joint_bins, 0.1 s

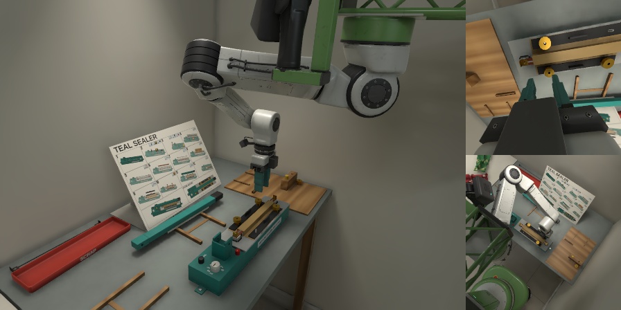R joints -34 99 125 125 -77 -57 86, 613 -87 132, 0 0 -100, -2 100 0, 35. Torso joints 486. Base. Camera 208 762 617, 49 -79 -37, -84 -54 3

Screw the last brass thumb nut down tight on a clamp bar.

135 125 125 125 126 123 100 96 128 128 128 128
